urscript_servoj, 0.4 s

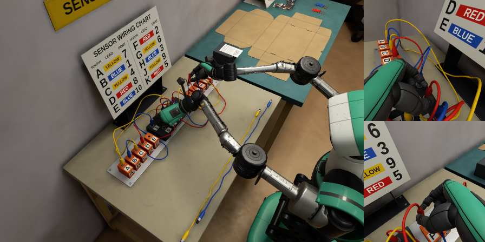R joints 123 22 -100 68 -125 65 -53, 795 -94 999, 58 41 -70, 57 -82 0, 2, tips 16 35 124, 17 59 125, 7 45 63, -10 43 56, -22 42 51. L joints 111 1 -97 34 44 -76 134, 829 123 921, 66 -7 -75, -17 -98 -6, 10, tips 16 -29 124, 15 -65 125, 6 -43 73, -10 -40 65, -21 -39 58. Torso joints 130. Base. Camera 345 693 1805, 33 -53 -78, -84 -55 2
servoj([2.1389, 0.3885, -1.7423, 1.1918, -2.1787, 1.1289, -0.9211]) # right
rq_move(251) # right
set_thumb([0.016, 0.035, 0.124]) # right
set_index([0.017, 0.059, 0.125]) # right
set_middle([0.007, 0.045, 0.063]) # right
set_ring([-0.010, 0.043, 0.056]) # right
set_little([-0.022, 0.042, 0.051]) # right
servoj([1.9314, 0.0101, -1.6984, 0.6017, 0.7612, -1.3312, 2.3441]) # left
rq_move(228) # left
set_thumb([0.016, -0.029, 0.124]) # left
set_index([0.015, -0.065, 0.125]) # left
set_middle([0.006, -0.043, 0.073]) # left
set_ring([-0.010, -0.040, 0.065]) # left
set_little([-0.021, -0.039, 0.058]) # left
set_torso([0.130])
set_base([0.000, 0.000, 0.0000])

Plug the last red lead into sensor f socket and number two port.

servoj([2.0935, 0.4037, -1.7686, 1.2303, -2.2340, 1.1021, -0.8536]) # right
rq_move(255) # right
set_thumb([0.016, 0.046, 0.120]) # right
set_index([0.018, 0.048, 0.121]) # right
set_little([-0.021, 0.042, 0.051]) # right
servoj([2.0468, 0.1642, -1.7118, 0.9125, 0.8162, -1.4782, 2.3999]) # left
rq_move(221) # left
set_thumb([0.014, -0.027, 0.124]) # left
set_middle([0.007, -0.043, 0.073]) # left
set_ring([-0.010, -0.040, 0.066]) # left
set_little([-0.021, -0.039, 0.060]) # left
set_base([0.000, 0.000, 0.0001])
